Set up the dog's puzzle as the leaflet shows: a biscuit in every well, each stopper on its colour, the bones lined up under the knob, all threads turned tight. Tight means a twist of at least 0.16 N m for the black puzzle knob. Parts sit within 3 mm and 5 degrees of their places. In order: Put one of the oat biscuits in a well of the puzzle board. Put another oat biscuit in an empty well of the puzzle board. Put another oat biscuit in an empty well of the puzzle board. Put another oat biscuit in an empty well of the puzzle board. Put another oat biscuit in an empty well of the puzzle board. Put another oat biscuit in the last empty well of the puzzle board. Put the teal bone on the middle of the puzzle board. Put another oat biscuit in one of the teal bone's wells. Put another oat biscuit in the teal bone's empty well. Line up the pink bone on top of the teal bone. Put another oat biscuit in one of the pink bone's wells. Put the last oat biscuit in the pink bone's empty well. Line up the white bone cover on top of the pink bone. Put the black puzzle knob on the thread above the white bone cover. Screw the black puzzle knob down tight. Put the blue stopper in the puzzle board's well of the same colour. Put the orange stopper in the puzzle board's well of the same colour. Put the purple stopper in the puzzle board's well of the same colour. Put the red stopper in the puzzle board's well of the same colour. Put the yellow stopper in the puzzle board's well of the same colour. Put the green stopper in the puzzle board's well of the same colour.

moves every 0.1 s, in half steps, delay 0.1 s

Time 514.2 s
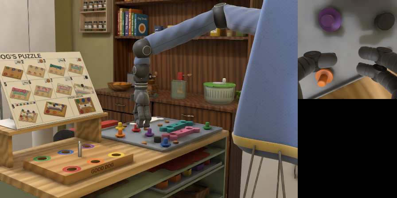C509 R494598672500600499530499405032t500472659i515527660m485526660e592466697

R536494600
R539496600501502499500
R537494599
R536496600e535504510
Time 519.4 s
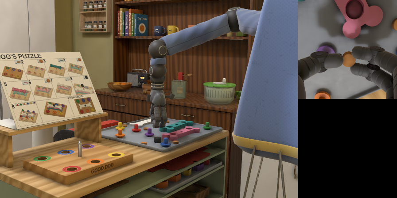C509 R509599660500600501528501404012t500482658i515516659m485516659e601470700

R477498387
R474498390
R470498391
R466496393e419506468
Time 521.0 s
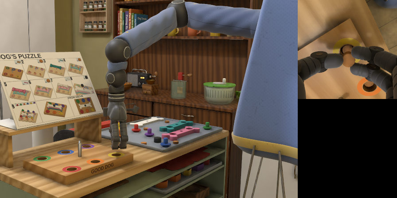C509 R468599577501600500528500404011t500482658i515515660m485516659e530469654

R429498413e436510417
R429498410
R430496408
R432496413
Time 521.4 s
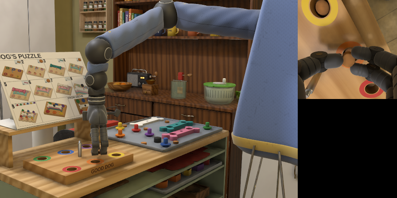C509 R451598556501600500528500404011t500482658i515515660m485516659e516471635

R434500415
R439502420e457510413
R456512442e469512432
R473518465e481522462
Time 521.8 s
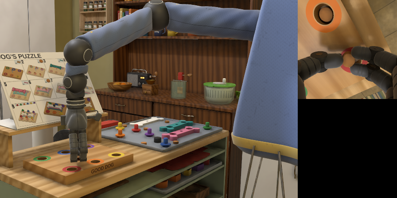C509 R440600543501600500528500404011t500482658i515515660m485516659e507473617

R491516486e493518487
R499504496e499508499
hold
hold
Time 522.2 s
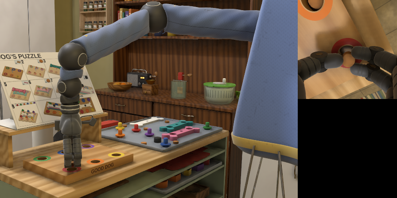C509 R438602541500600500528500404011t500482658i515515660m485516659e506475615

R503498500
hold
R503498500
R503498500
R503498500
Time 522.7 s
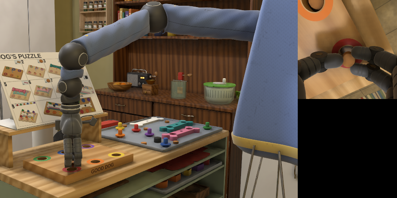C509 R438602541500600500528500404011t500482658i515515660m485516659e506475616

hold
hold
hold
R501508499
R501518499
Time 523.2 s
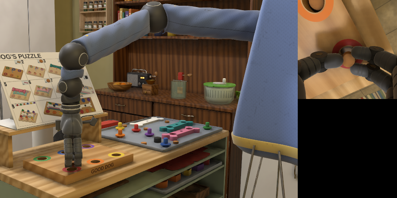C509 R439604541500600500528500404011t500482658i515515660m485516659e506476616

R501514499
hold
hold
hold
hold
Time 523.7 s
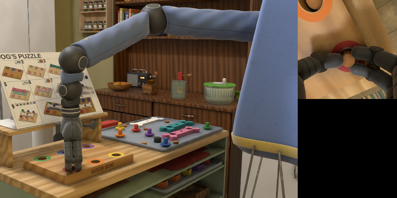C509 R439605541500600500528500404011t500482658i515515660m485516659e506477616

hold
R500498497
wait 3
Rt500501500i500498499m500498499
R501496499500498500500t500501500i500499500m500499500
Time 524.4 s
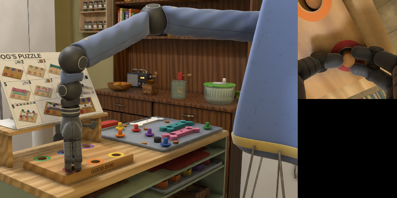C509 R438605541500600500528500404011t500482658i515515660m485516659e506477616

Rt500498500i500502500m500502500
Rt500497500i500503500m500503500
Rt500496500i500504500m500504500
Rt500492500i500509500m500508500
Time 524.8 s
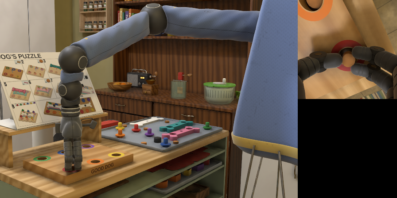C509 R438605541500600500529500404016t500479658i515517660m485518660e506477615

Rm500508500
Ri500506500
Ri500503500
hold
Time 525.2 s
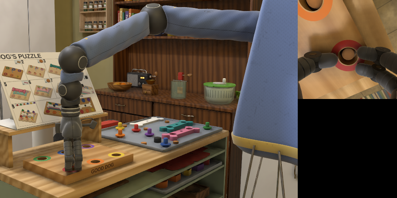C509 R438605541500600500529500404031t500472658i515526660m485526660e506477615

R501494499
R503476500
R506454506501498501500
R516438521501496501500
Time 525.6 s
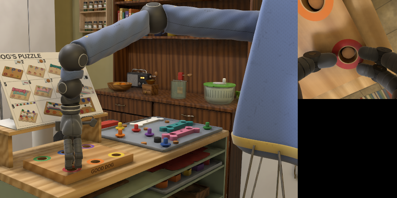C509 R439598542500600500530500405032t500472658i515526660m485526660e507474617

R527436538500492500500
R540448562499488499500e536458563
R550468580499484499500e544462575
R556484589500484500500e550476583
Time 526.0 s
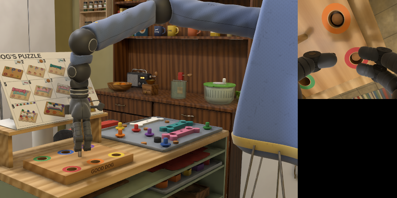C509 R448589557499600500539500408032t500472658i515526660m485526660e514464630

R558494592501484499500e553488586
R558502592500482497500e554492582
R558504589500482497500e556492578
R558504589501482499500e558492575
